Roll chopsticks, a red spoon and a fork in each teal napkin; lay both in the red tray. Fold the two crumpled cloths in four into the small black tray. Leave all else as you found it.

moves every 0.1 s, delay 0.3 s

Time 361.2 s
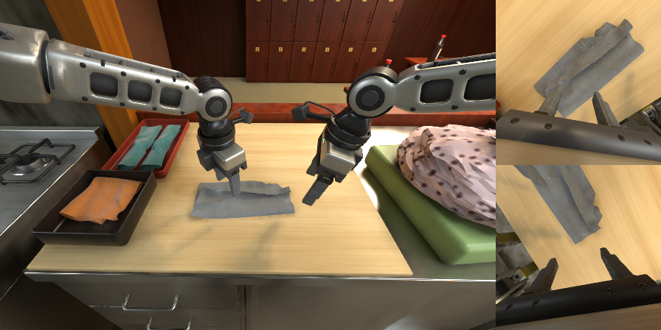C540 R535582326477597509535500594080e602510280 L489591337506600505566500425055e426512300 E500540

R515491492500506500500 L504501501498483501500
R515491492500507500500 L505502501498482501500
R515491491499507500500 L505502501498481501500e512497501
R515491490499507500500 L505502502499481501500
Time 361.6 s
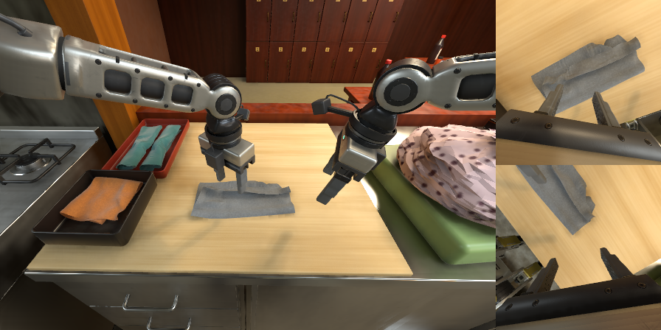C540 R542578323478597511545500590080e608509273 L491591337503600504583500445055e429511301 E500540

R516492491500506500500e511498483 L506502502499481501500
R515492491500506499500 L505503501498482501500
R513492491500506500500 L505503501498483500500
R512493492500505500500e511507486 L505502501499485500500
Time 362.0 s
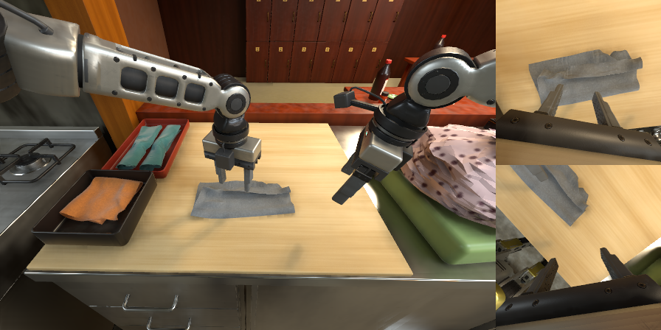C540 R548575319479597513552500585080e613509266 L493592338501600503594500467055e434511302 E500540

R511494493500505500500e509510489 L505502501499487500500
R509496494499504500500e507509492 L504502501499489500500
R506497496 L502502501499492500500
R503498497500501500500 L501500501500495500500
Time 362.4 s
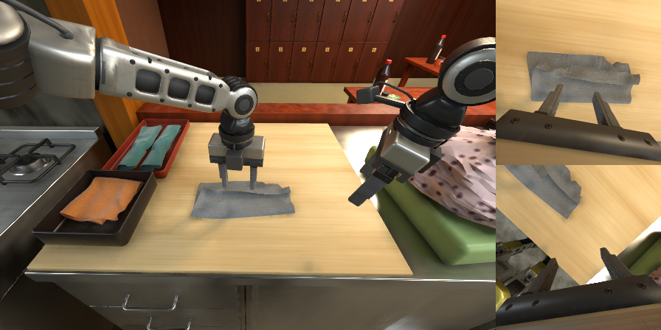C540 R553571315480597515560500580080e617511260 L495593338500600500600500492055e438511302 E500540

R501498498 L500500500
R501499500
hold
L500500500
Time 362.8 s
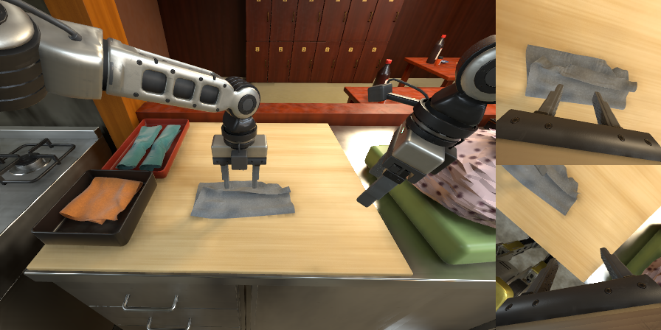C540 R555571314480597515561500579080e618513258 L496593338500600500600500498055e439512302 E500540

L500501500
L500506499
L501511498500499500500
L501517497
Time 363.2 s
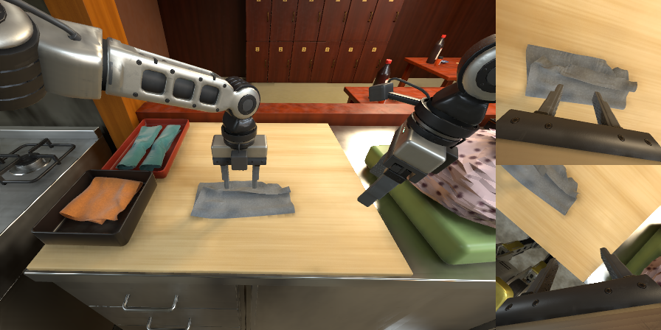C540 R555571314480597515561500579080e618513258 L496593338500600500600500498055e439512302 E500540

L501520496500499500500
L501517497e503506502
L500512498e503503501
L500509499
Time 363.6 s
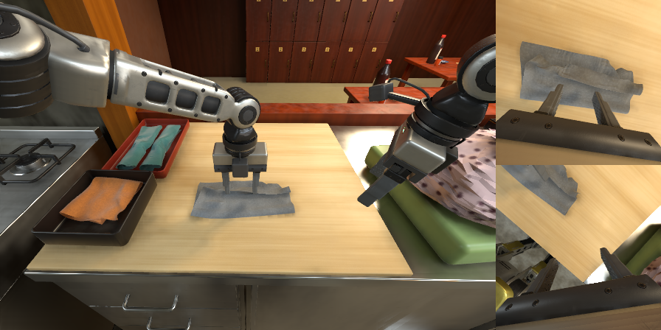C540 R555571314480597515561500579080e618513258 L496601337500600500600500500055e439515303 E500540

L500508499
L501505500
L500503500
L500502500
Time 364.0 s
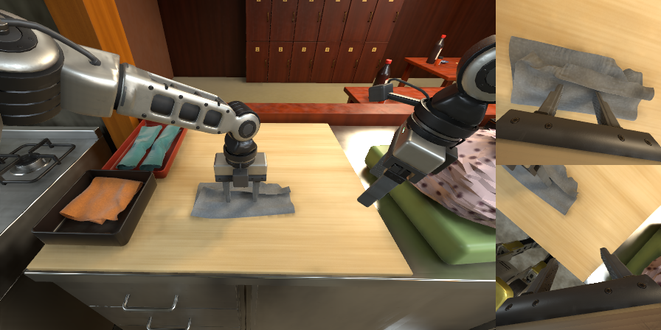C540 R555571314480597514561500579080e618513258 L496605336500600500600500500055e440517304 E500540

hold
hold
L500501500500500500497
hold
L500501500500500500497
